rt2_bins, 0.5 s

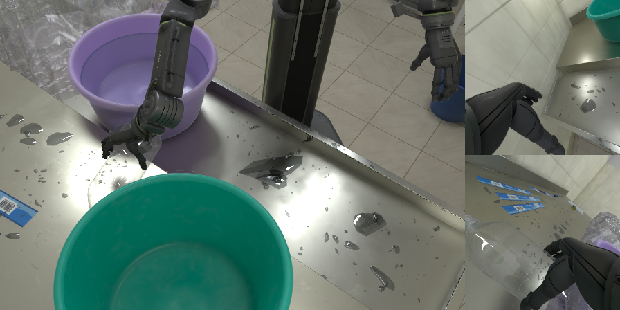R 455 -685 61, 10 -6 -99, -56 -83 0, 81, tips 13 -8 103, 17 91 103, 3 91 104, -10 89 102, -23 87 86. L 569 -29 278, 0 0 -100, -100 0 0, 81, tips 13 10 103, 18 -89 104, 3 -90 105, -11 -90 102, -24 -88 86. Camera 1198 -660 951, -61 20 -77, 26 96 4

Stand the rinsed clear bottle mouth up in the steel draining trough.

0 128 128 127 128 128 128 0 128 126 127 129 129 128 128 122 128 128 121 128 128 126 129 128 128 128 128 128 128 0 128 128 128 128 128 128 128 128 128 128 128 128 128 128 128
